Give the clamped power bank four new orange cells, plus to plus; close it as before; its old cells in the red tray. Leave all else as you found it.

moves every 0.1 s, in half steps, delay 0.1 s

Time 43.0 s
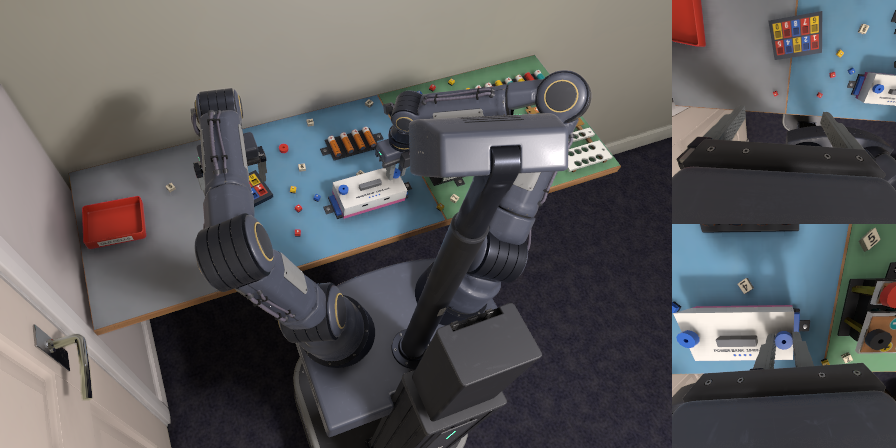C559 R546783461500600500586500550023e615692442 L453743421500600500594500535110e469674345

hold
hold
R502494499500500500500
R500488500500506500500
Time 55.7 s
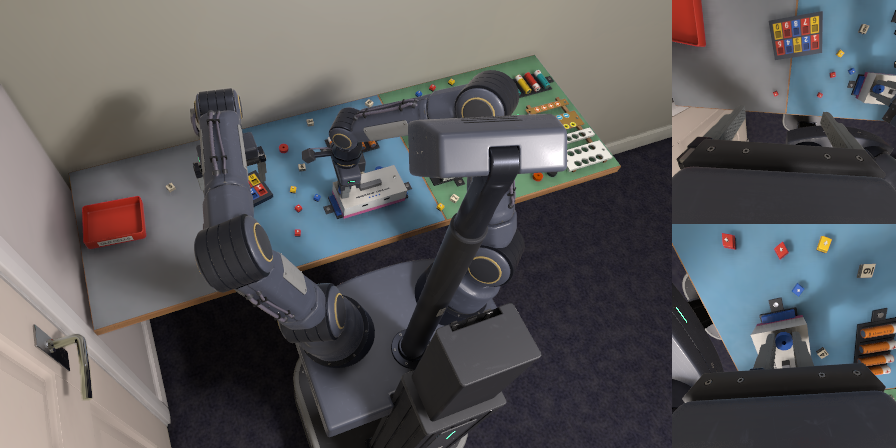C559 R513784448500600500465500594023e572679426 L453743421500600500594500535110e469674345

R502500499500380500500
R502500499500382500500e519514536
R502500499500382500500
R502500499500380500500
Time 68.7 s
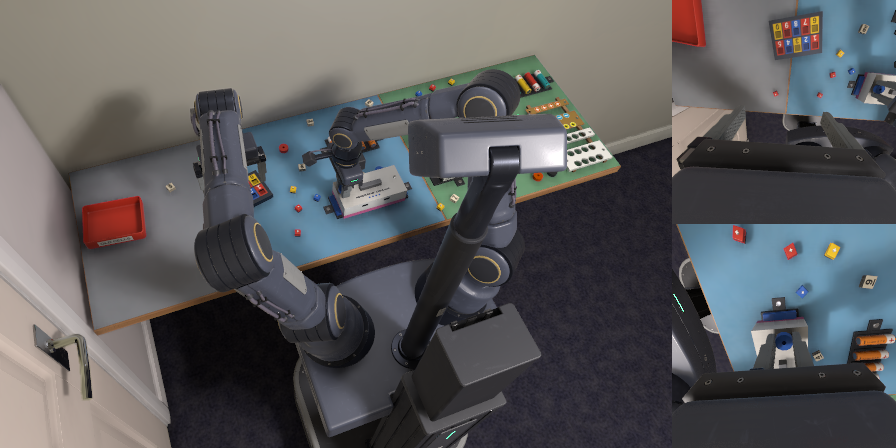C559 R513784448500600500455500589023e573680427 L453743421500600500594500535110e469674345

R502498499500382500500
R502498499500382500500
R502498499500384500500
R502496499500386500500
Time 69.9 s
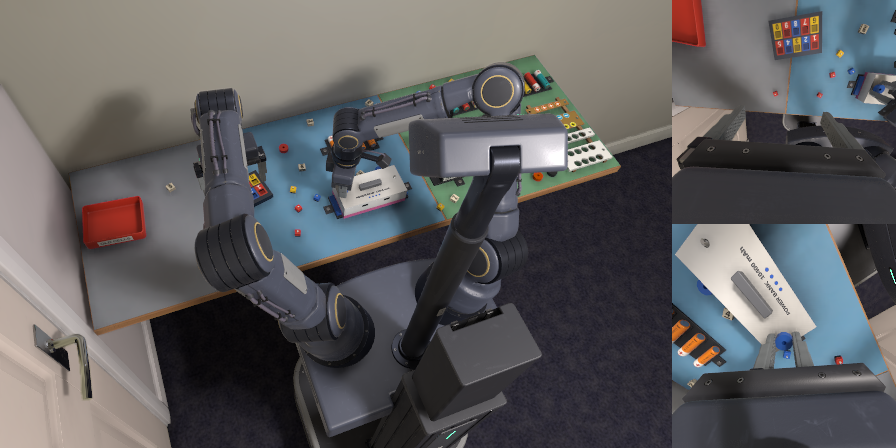C559 R513784448500600501493501400023e583690445 L453743421500600500594500535110e469674345

R499494498499384498500
R499494498499384498500
R499494496499384498500e510532530
R499492496499390498500
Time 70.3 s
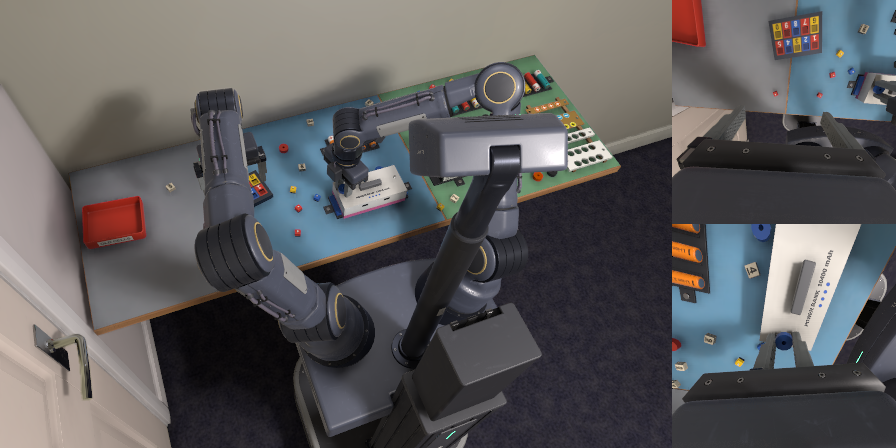C559 R513784449500600501570501429023e586696451 L453743421500600500594500535110e469674345

R502498499498434501500
R502500499500474500500
R503500498500496500500
hold
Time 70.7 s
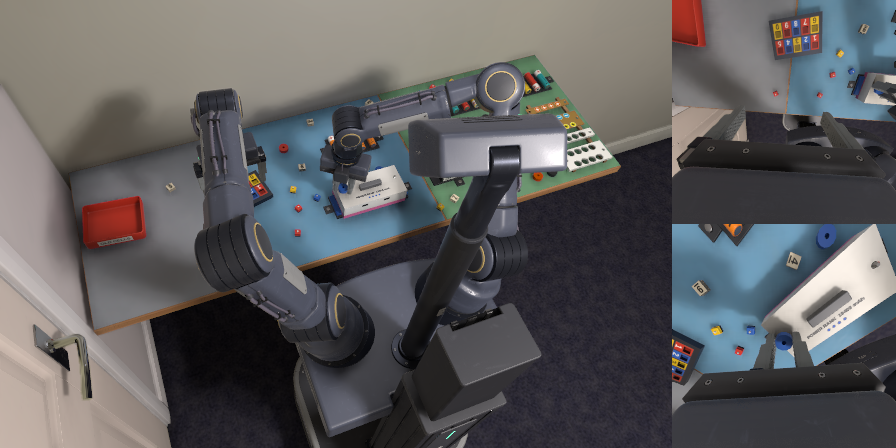C559 R513783448500600500597500474023e587700455 L453743421500600500594500535110e469674345

R502498499
R502494499
R501488502500496500500
R498478521500474500500
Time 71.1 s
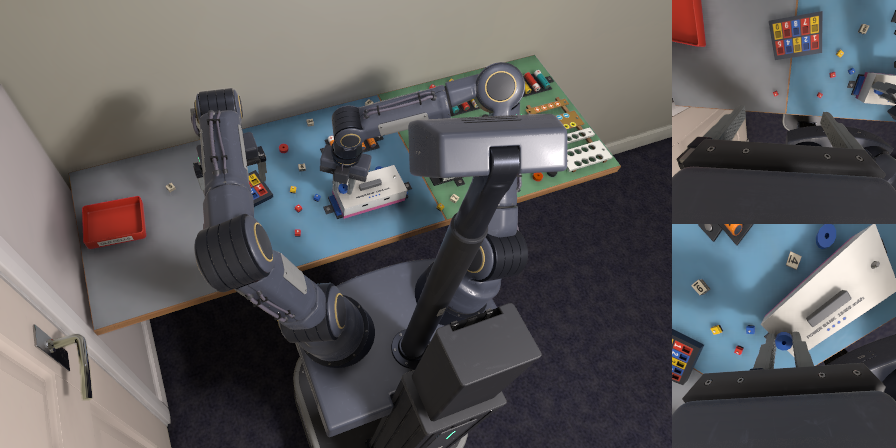C559 R513782448500600500596500474023e587700455 L453743421500600500594500535110e469674345

R497472545500448500500
R495486569500422500500
R495512576500412500500
R499548551500440500500e498554537
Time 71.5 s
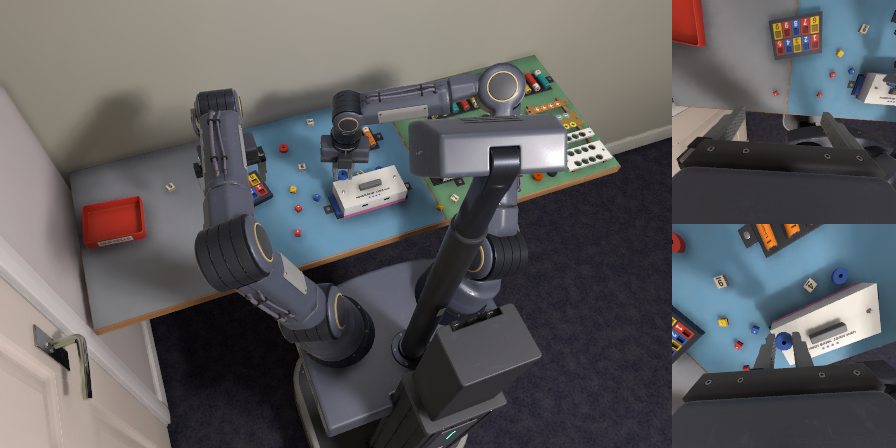C559 R512778457500600500600500509023e589703458 L453743421500600500594500535110e469674345

R500574517503478500500
R501574502
R502556496
R502538496
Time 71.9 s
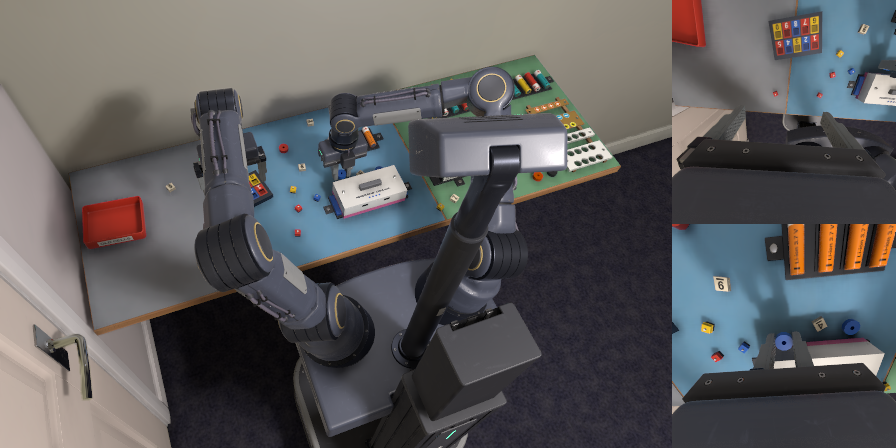C559 R512792464500600500593499536023e587713464 L453743421500600500594500535110e469674345

R502526499500500500510
R502514499
hold
hold
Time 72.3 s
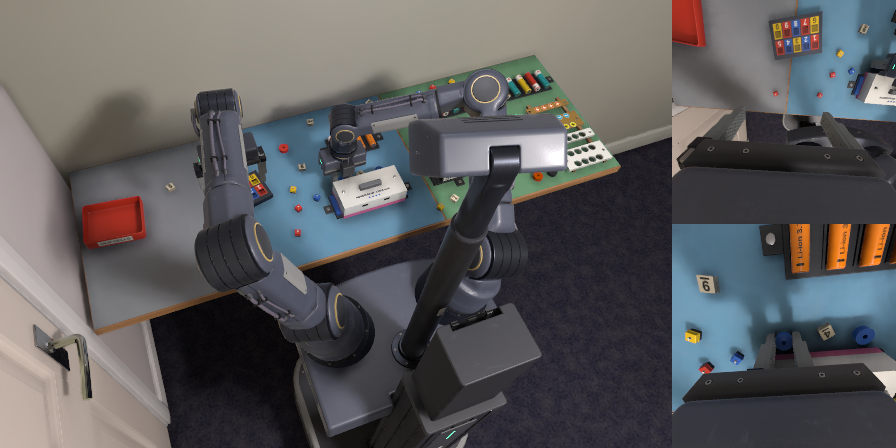C559 R512798464501600500593499536023e586715465 L453743421500600500594500535110e469674345

hold
hold
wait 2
R500472500
R500444500
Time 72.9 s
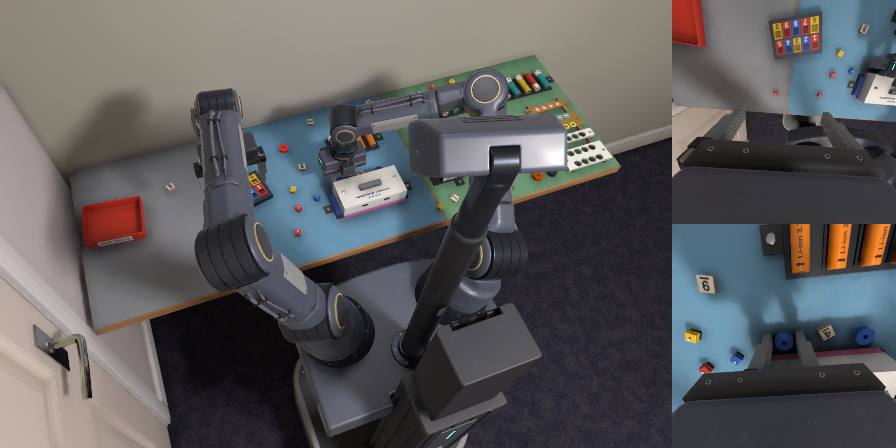C559 R512798464501600500593499536033e586715465 L453743421500600500594500535110e469674345

R500420497e514472485
R505410496500508500494
R520432487500546500500
R538462477500588500500
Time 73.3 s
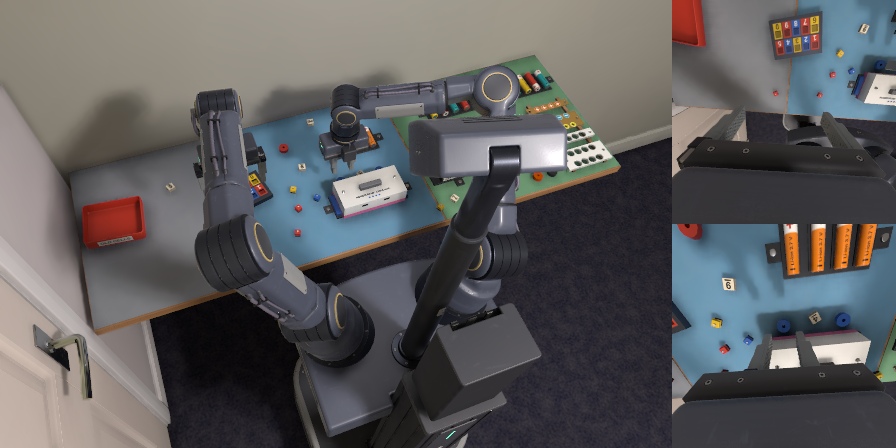C559 R512781464500600501596500529033e589709462 L453743421500600500594500535110e469675345

R545486473500608500500
R547494472500614500500e534454462
R547498469500614500500
R547502472500610500500
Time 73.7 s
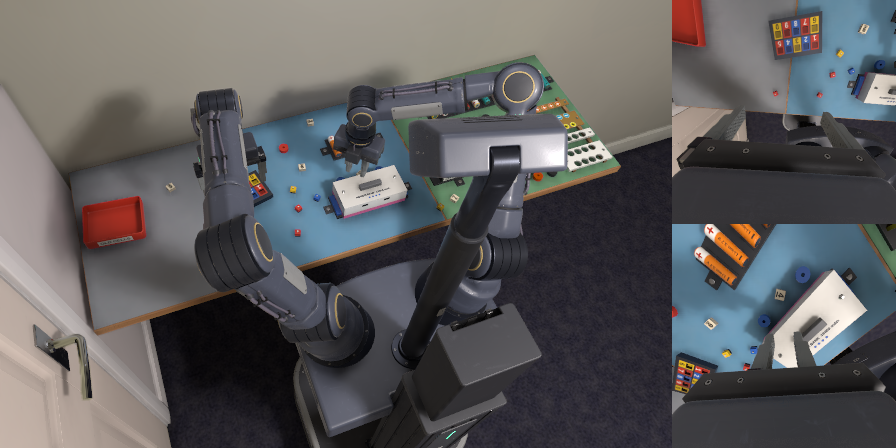C559 R522778458500600500587500451027e596697453 L453743421500600500594500535110e469674345

R539510476500598500500
R533518480500582500500
R519526488500548500500
R506530495500516500473
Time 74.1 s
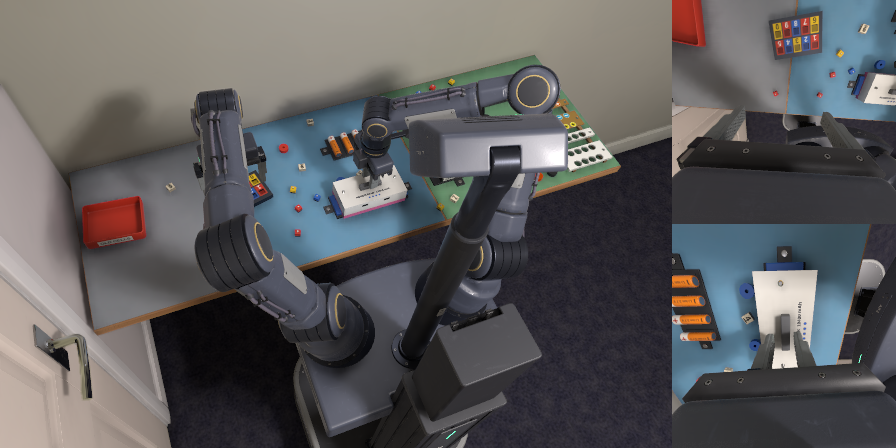C559 R530781453500600500538500407027e600689444 L453743421500600500594500535110e469674345

R502520499
hold
hold
hold
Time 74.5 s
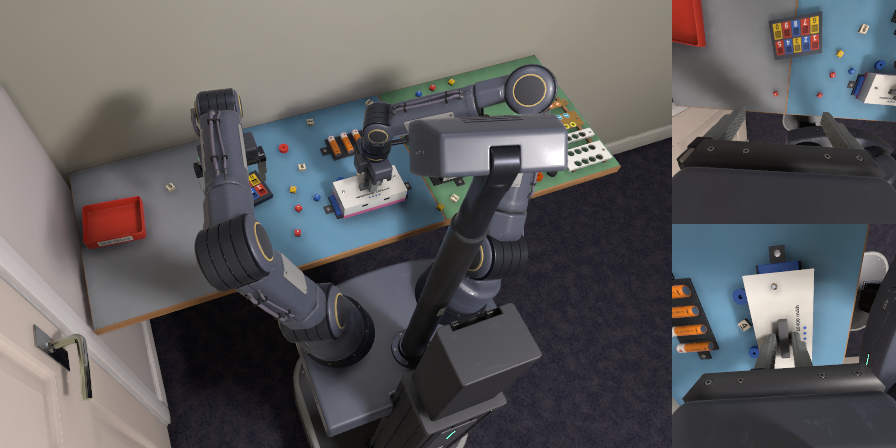C559 R530784453501600500535500406015e599690445 L453743421500600500594500535110e469674345

hold
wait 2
R502478499
R502456499
R500444497e517488482
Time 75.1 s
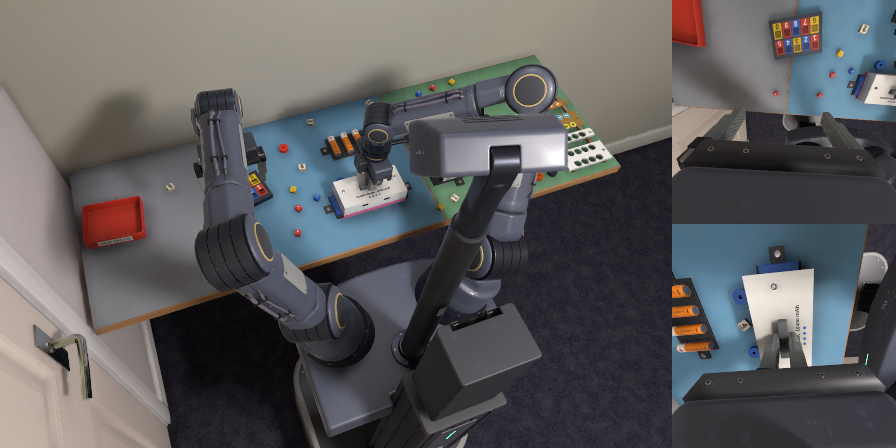C559 R530783453501600500536500407013e599690444 L453743421500600500594500535110e469674345

R500442497 L504500499500502500460
R502432499 L522508509500512500460
R504422499 L544516519500526500460
R519414506 L566524528500538500500
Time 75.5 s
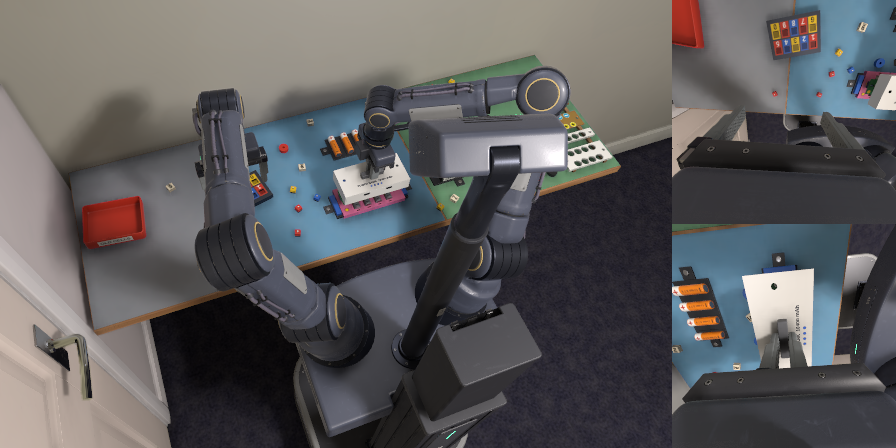C559 R530770453500600500536500407013e603686439 L455743422500600500595500532110e469674346

R540416513 L582532536501548502460
R567442522 L590536537501552502460
R590472530 L593536540500554500460
R601490534 L590534540500554500460
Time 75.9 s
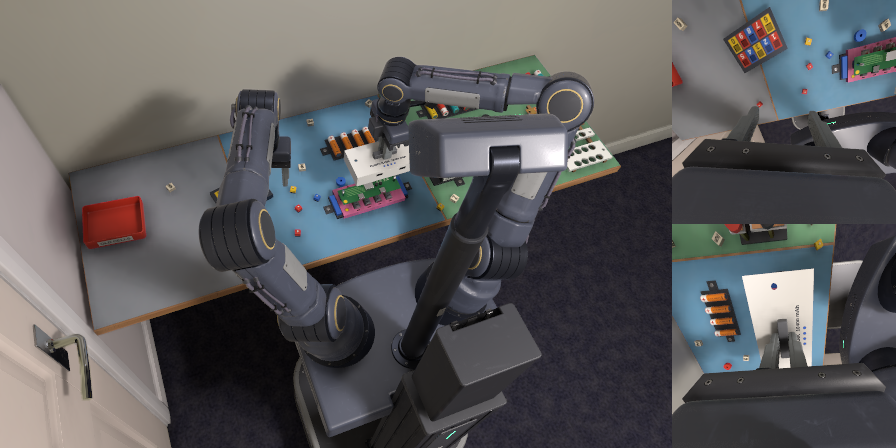C559 R538754456500600500536500407013e610681429 L472750429499600500600501498070e470674353

R602496536500500500500 L592536539500554500500
R601498534 L592536539502554499500
R604500535 L590536540500554497500
R601500534 L587534539502552499500
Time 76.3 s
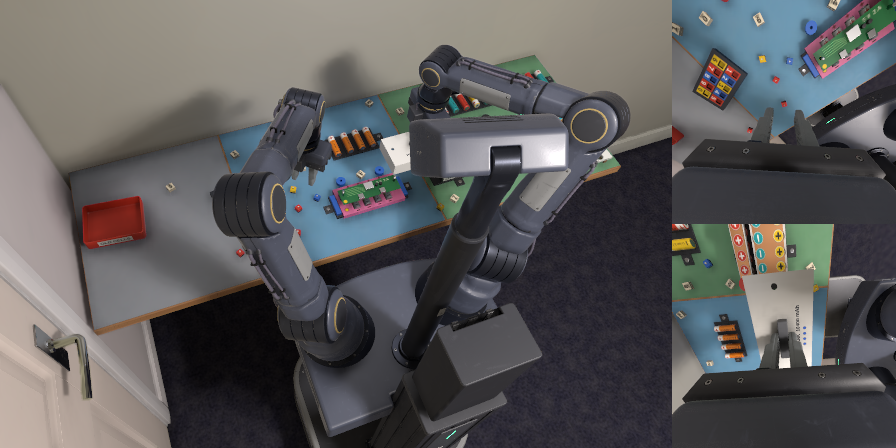C559 R560753464500600500536500407013e618677414 L492758438499600500591501458030e473673367

R600498533 L587534539502552499500
R601496534 L589534538500554500500
R601498534 L590536540500554500500e543518573
R598498534 L586536538502550499500
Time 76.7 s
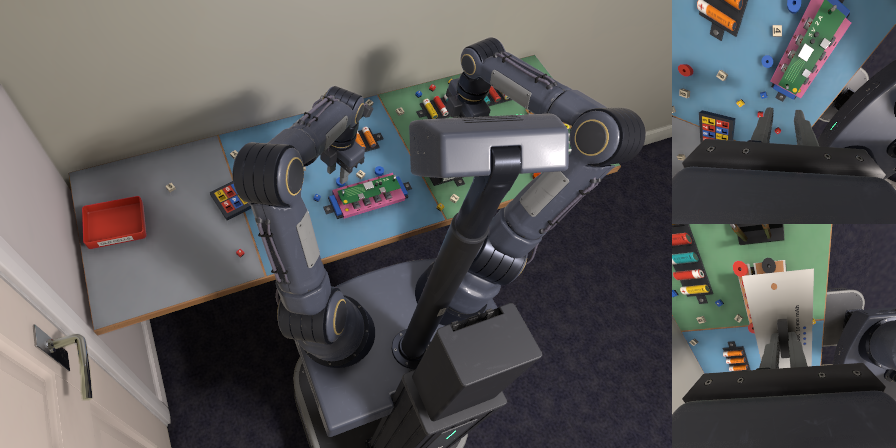C559 R582753471500600500536500407013e619675404 L511766447499600500567500426030e480676383

R596498531 L578538534502546499500
R575498523 L555538523502534499500
R552498516 L532534513502520499500
R526496508 L514520505502508499500
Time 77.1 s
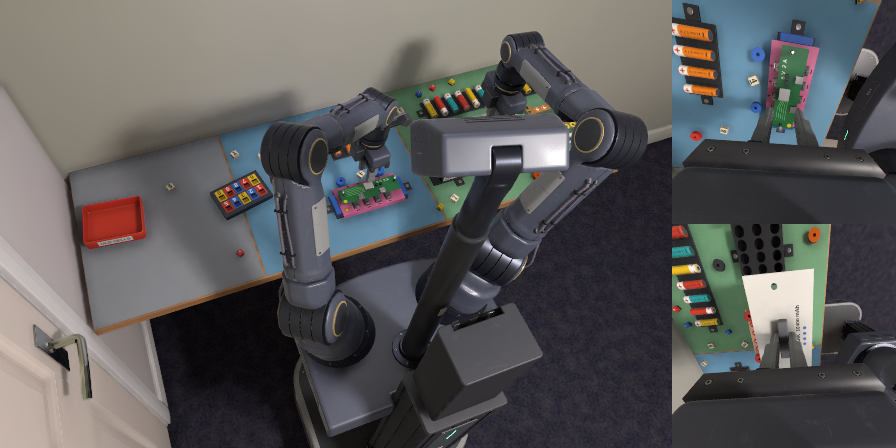C559 R602753478500600500536500407013e619675403 L528775454499600500539500408030e488681396

L503506498500502500500
hold
R498498497
hold
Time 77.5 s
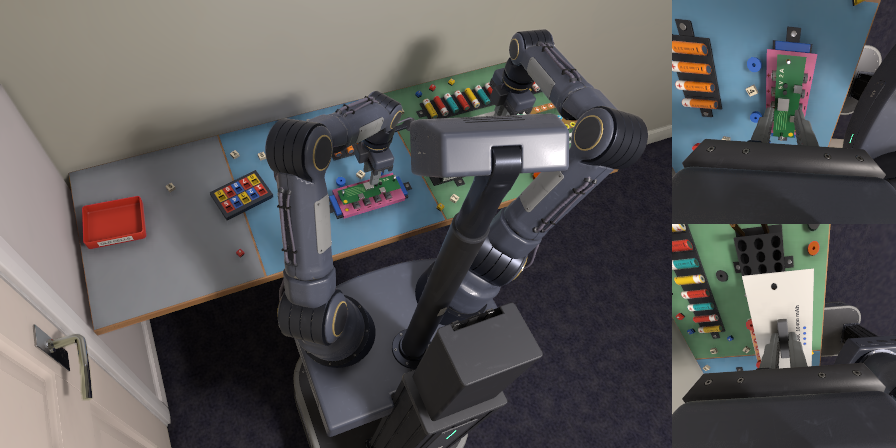C559 R606753479500600500536500407013e619676404 L530777455500600500535500406030e490682398

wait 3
R495498496 L496498498
hold
hold
R499496498
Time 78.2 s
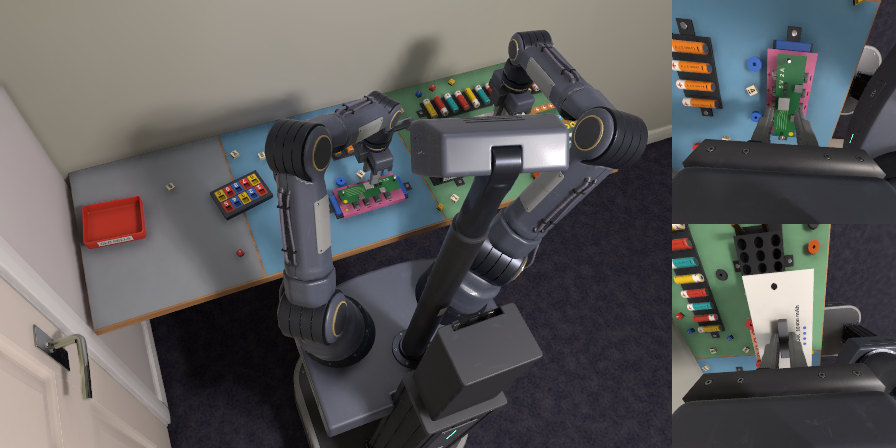C559 R605753479500600500536500407013e619676404 L529777455500600500536500407030e489682398

hold
L499502498
L499514498
L498528497
L498536497
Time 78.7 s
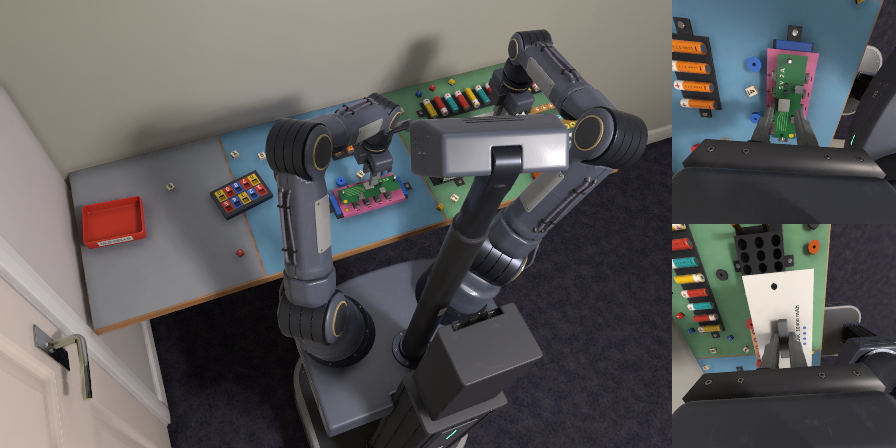C559 R605753479500600500536500407013e619676404 L529780455500600500536500407030e489682399

L499536498
L499534498
L499528498
L499516498
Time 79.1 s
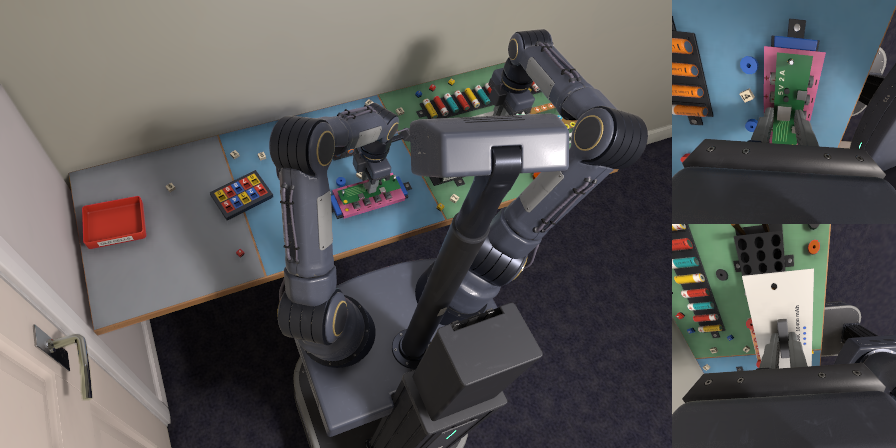C559 R605753479500600500536500407013e619676404 L529787455500600500535500407030e491684402

hold
hold
L500498497502502499483
hold
L499498498500500500500
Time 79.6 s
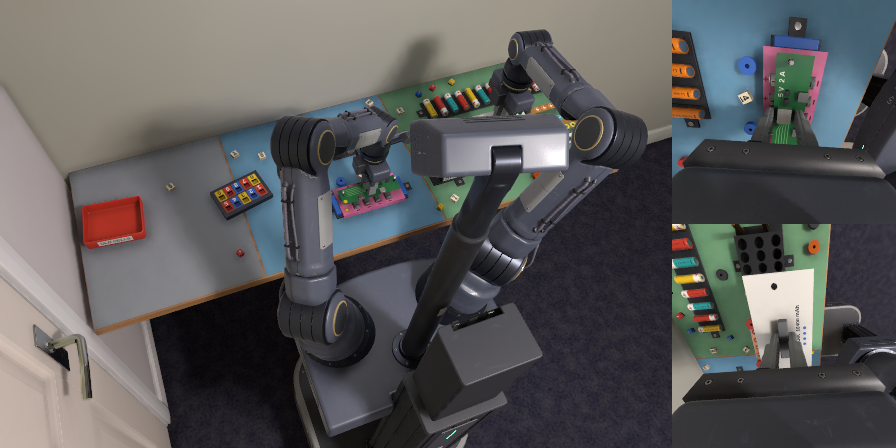C559 R605753479500600500536500407013e619676404 L529789455500600500535500406030e491685403

hold
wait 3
L500498497500500500492
hold
hold
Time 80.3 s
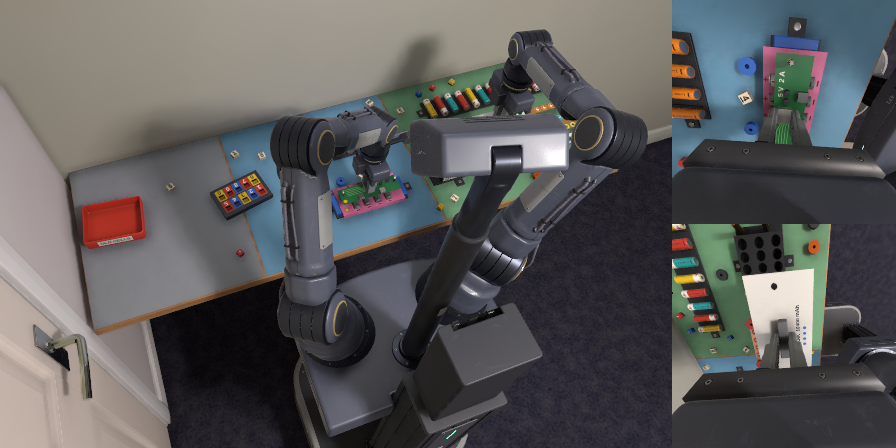C559 R605753479500600500536500407013e619676404 L529789455500600500535500406018e491685403

hold
L499486498
L499474498
L498466497
L501466492
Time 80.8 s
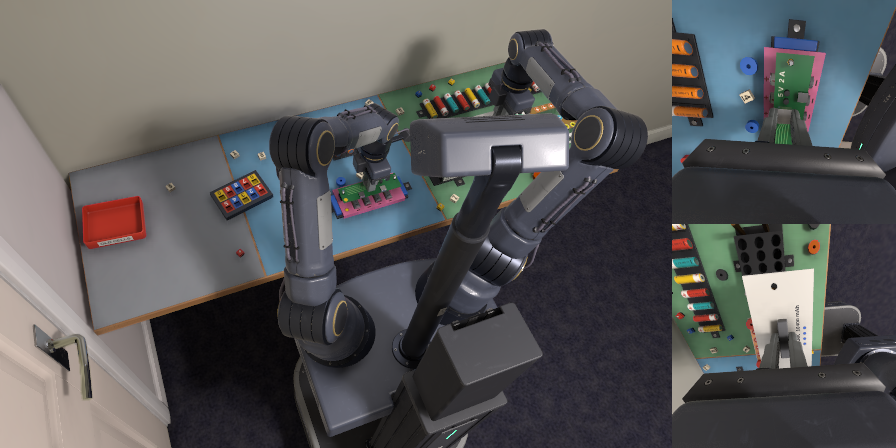C559 R605753479500600500536500407013e619676404 L529786455500600500535500406018e490684402

L512470466
L523478438
L531496414
L532518413
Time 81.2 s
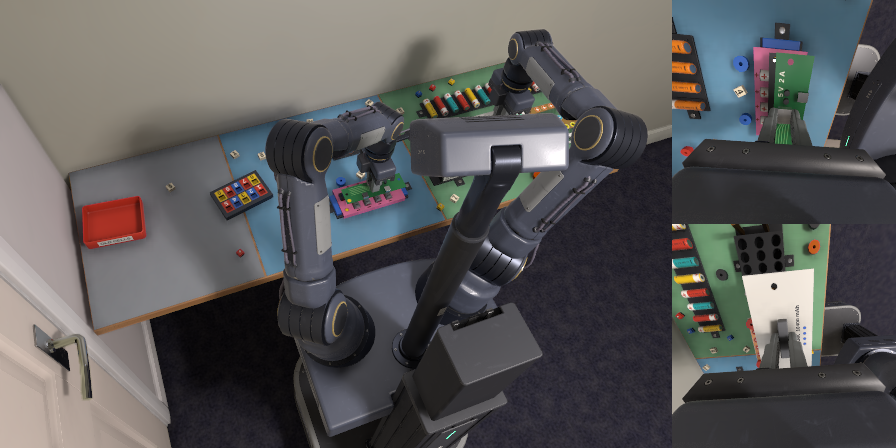C559 R605753479500600500536500407013e619676404 L533780446500600500535500406018e490679394

L521546442
L506566478
L499564496
L499548498
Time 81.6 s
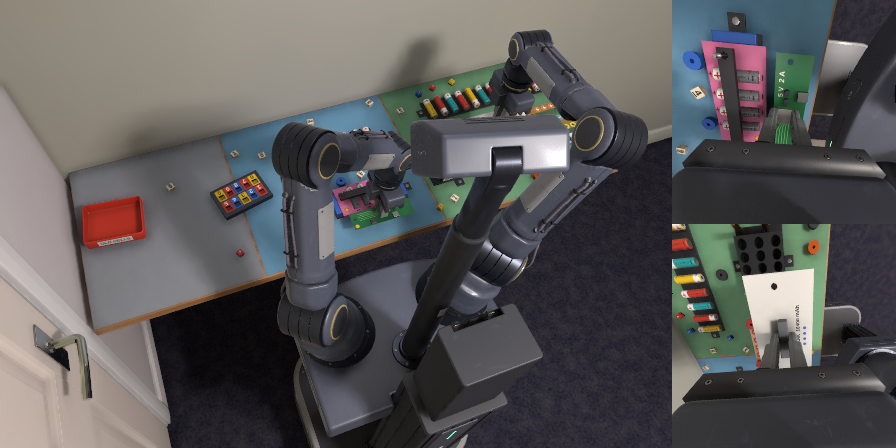C559 R605753479500600500536500407013e619676404 L536789436500600500535500406018e493680395

L499534498
L499524498502498499510
L499512498
L499502498500500500500
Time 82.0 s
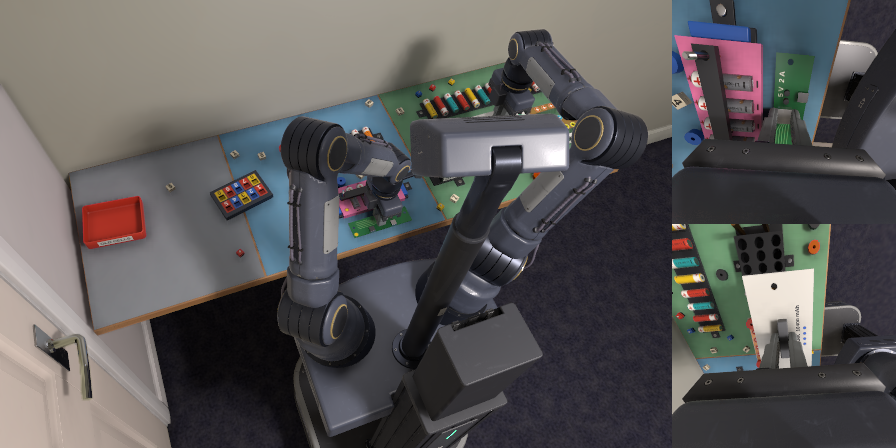C559 R605753479500600500536500407013e619676404 L536798436500600500536500407018e496682400

L499500498
hold
hold
L499476498
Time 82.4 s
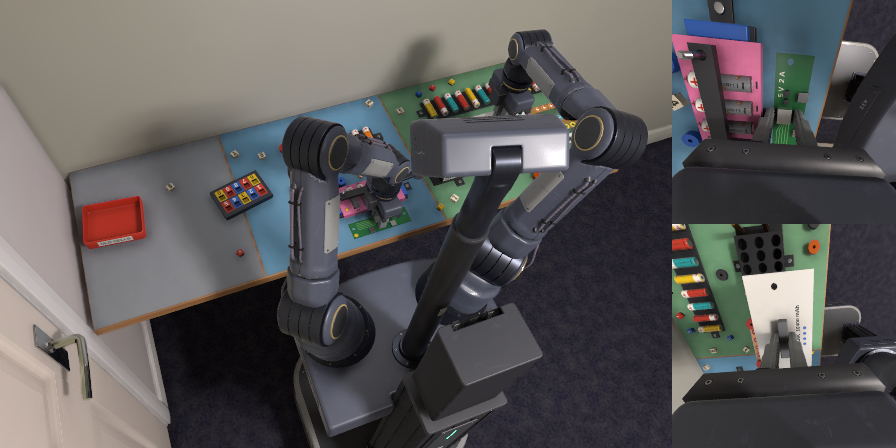C559 R605753479500600500536500407013e619676404 L536798436500600500536500407028e496683400

L499452498
L500430497
L498422504
L485436534
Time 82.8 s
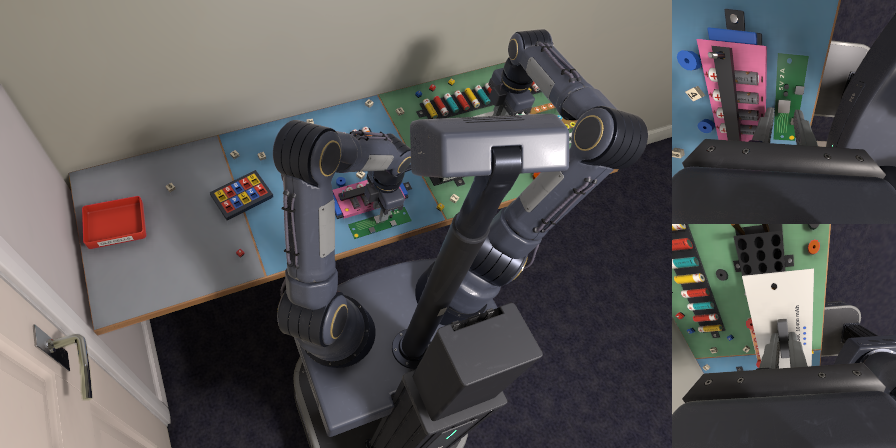C559 R605753479500600500536500407013e619676404 L536787436500600500536500407028e493680395

L474466565
L466496581
L469516576500502500500
L481534547
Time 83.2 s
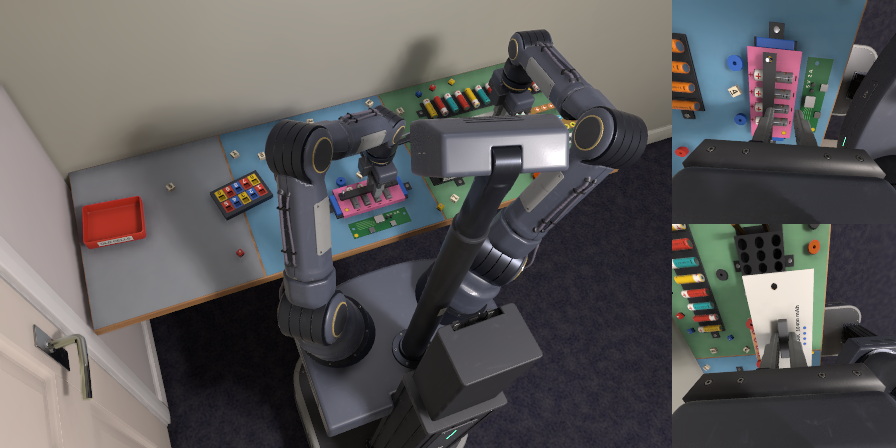C559 R605753479500600500536500407013e619676404 L531782450500600500536500407028e490681397

L494542515
L499538498
L499526496
L498514497
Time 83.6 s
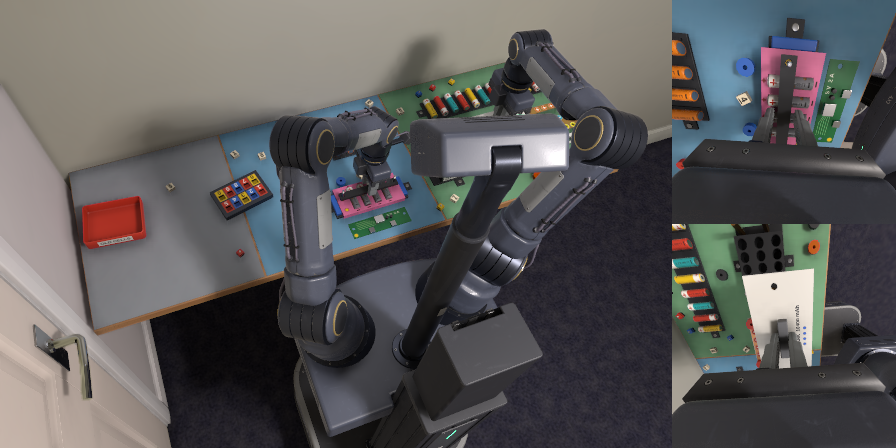C559 R605753479500600500536500407013e619676404 L529790455500600500535500406028e491685404

hold
hold
L500498497500500500480
hold
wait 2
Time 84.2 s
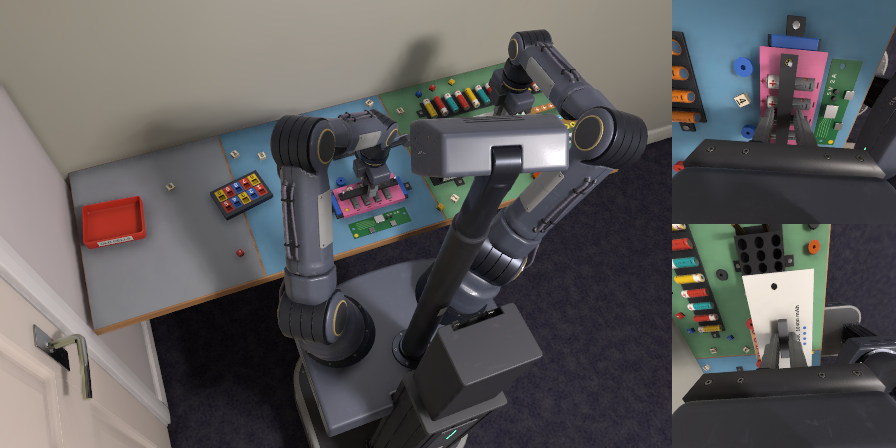C559 R605753479500600500536500407013e619676404 L529791455500600500535500406028e491686405

hold
hold
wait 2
L499482498
L499466498
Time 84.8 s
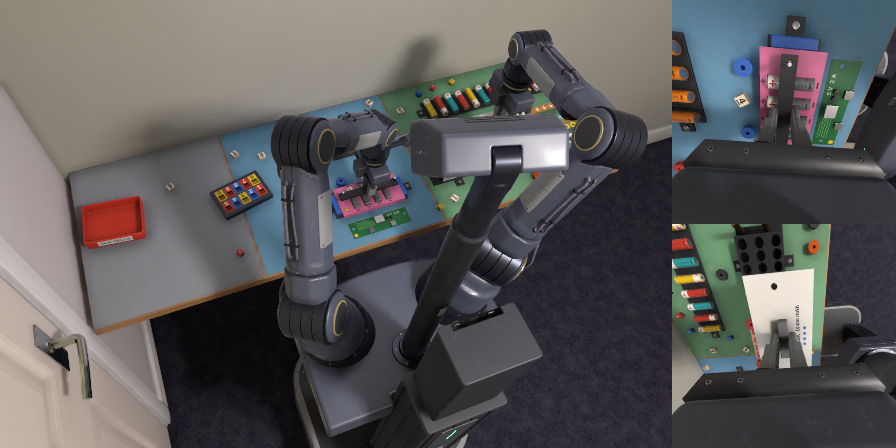C559 R605753479500600500536500407013e619676404 L529791455500600500535500406018e491686405

L500458497
L496458501
L484462519
L470470540
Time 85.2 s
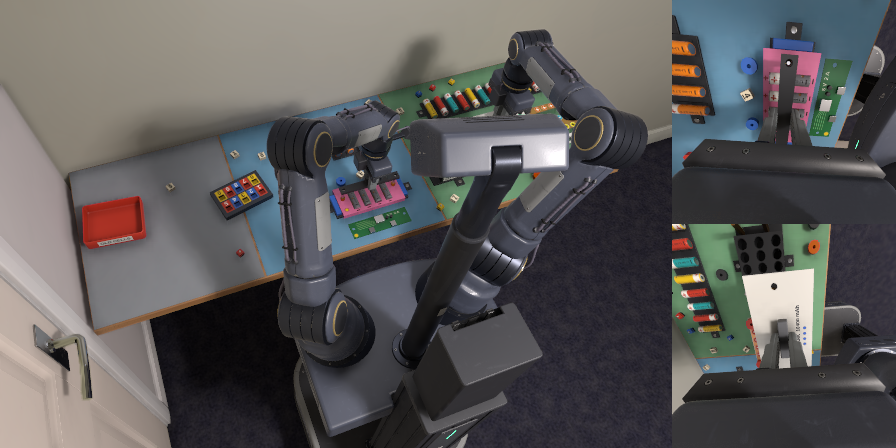C559 R605753479500600500536500407013e619676404 L529783455500600500535500406018e489684401

L457484563
L448496574
L447510573
L452526566503498500500
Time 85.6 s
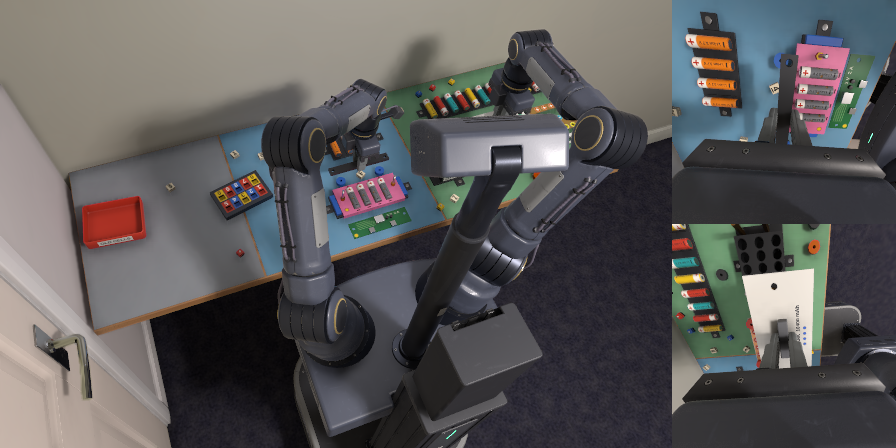C559 R605753479500600500536500407013e619676404 L521779467500600499535499406018e487687406

L473550538
L490568510
L499564498
L499548498
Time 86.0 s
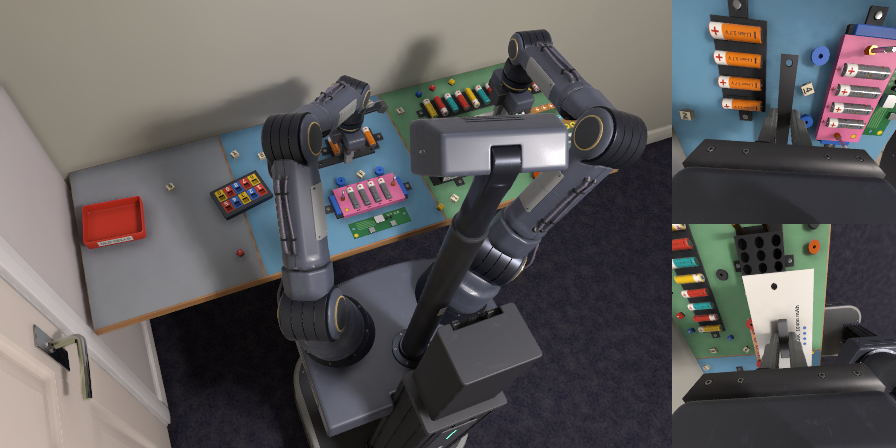C559 R605753479500600500536500407013e619676404 L515790477500600500536500407018e486694414

L499532496
L499524496500500500510
L499512498
hold
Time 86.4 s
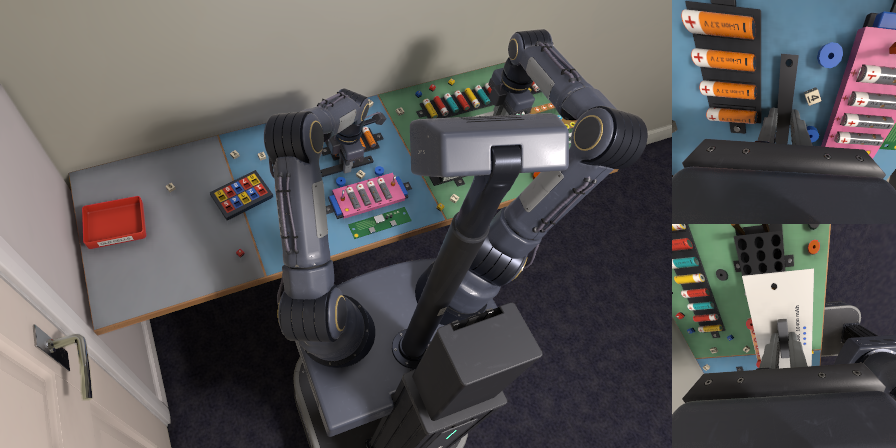C559 R605753479500600500536500407013e619676404 L515798477500600500536500407018e486697417

hold
hold
hold
L500476497
L500450497
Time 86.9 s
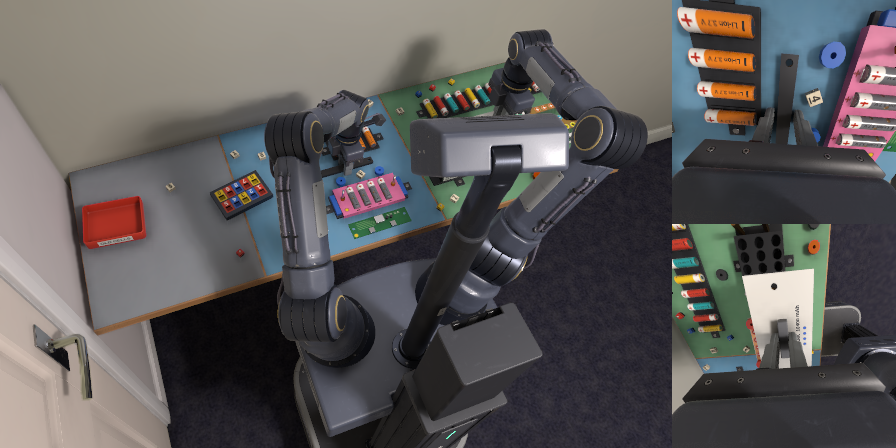C559 R605753479500600500536500407013e619676404 L515799477500600500536500407028e486698417

L499426498
L500418493500500500540
L505434464500500500540
L512456433500500500540
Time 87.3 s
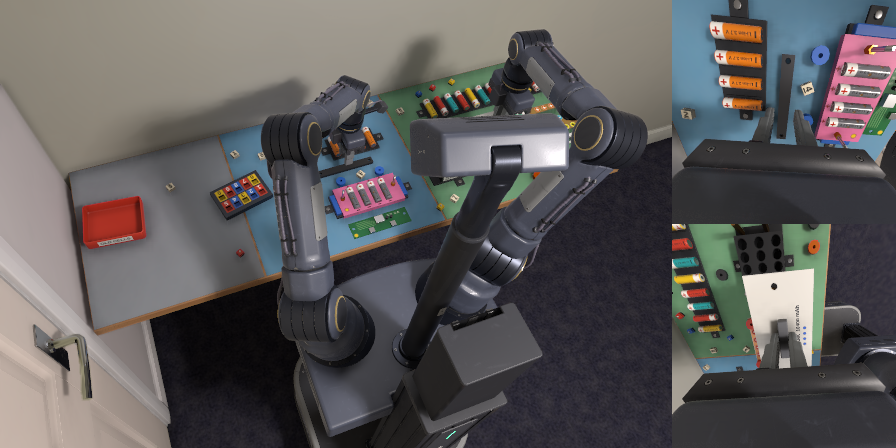C559 R605753479500600500536500407013e619676404 L515785476500600500536500407028e485693412

L515480414500500500538
L516496408
L515512411
L514526422
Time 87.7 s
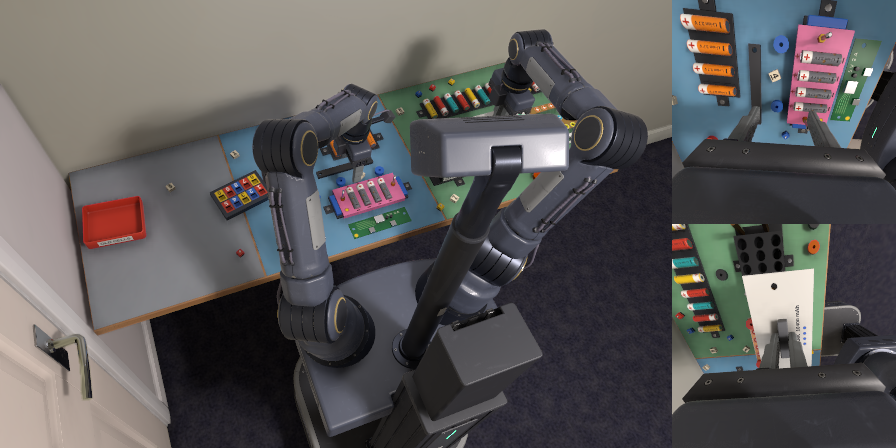C559 R605753479500600500536500407013e619676404 L518780460500600501536501407073e483684400

L507546452
L503560480
L499552496
L499532498e512508519
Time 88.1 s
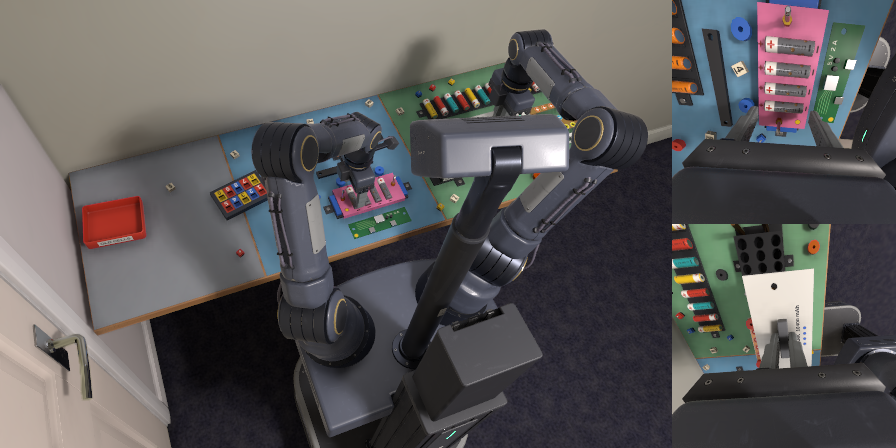C559 R605753479500600500536500407013e619676404 L520789449500600501536501407073e484682398

L499512498
L500502497500502500500
hold
L499498498500500500476
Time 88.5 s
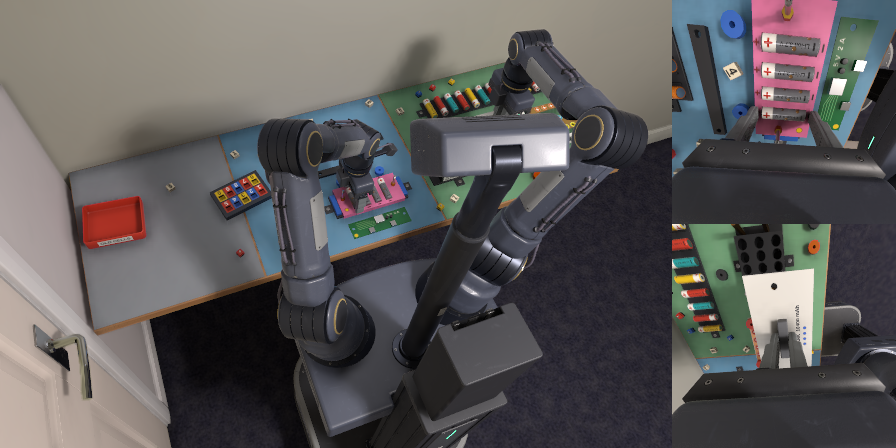C559 R605753479500600500536500407013e619675404 L520793449500600500535500406073e486683400

hold
hold
hold
hold
hold
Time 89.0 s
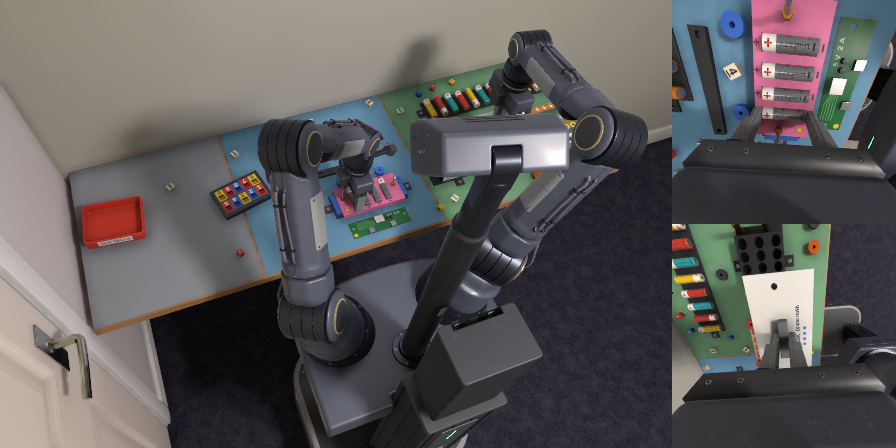C559 R605753479500600500536500407013e619675404 L520793449500600500535500406062e486683400

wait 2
L499484498
L499466498
L499436498
L495414496502496499500
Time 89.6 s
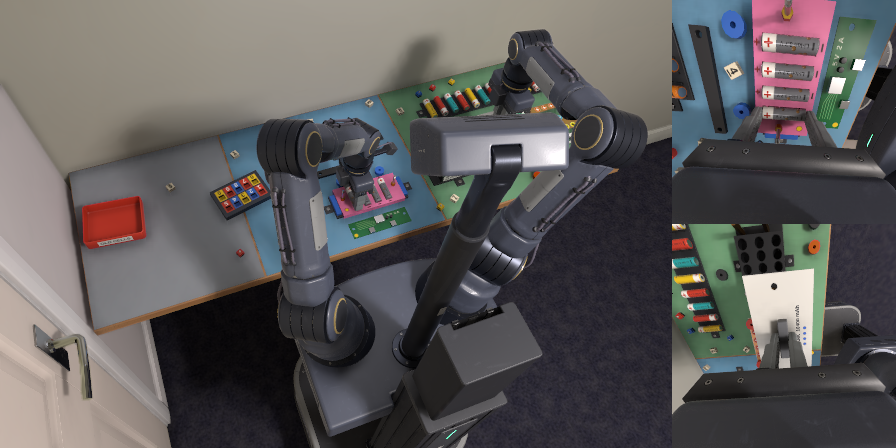C559 R605753479500600500536500407013e619675404 L520791449500600500535500406062e485683399

L465424494500478500500
L432446489500456500500
L405470487500440500500
L397490483500434500500
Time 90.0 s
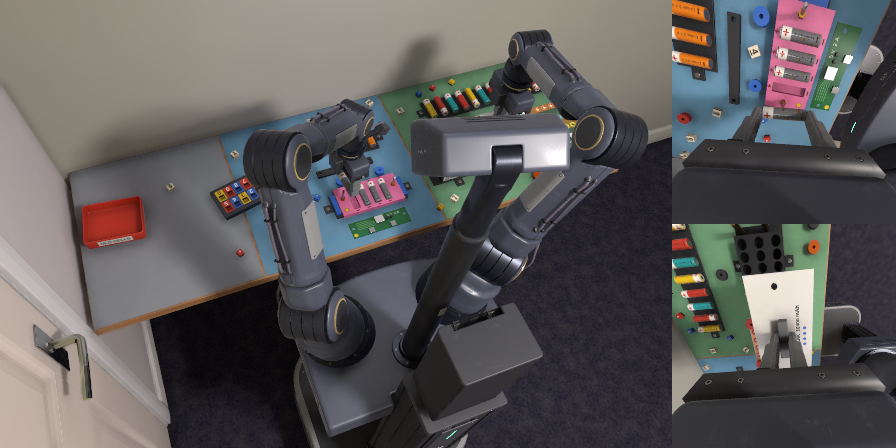C559 R605753479500600500536500407013e619675404 L512776448500600501551501414062e480678388

L390498483500430500500
L390500483500430500500
L392500483500432500500
L394500485500432500500
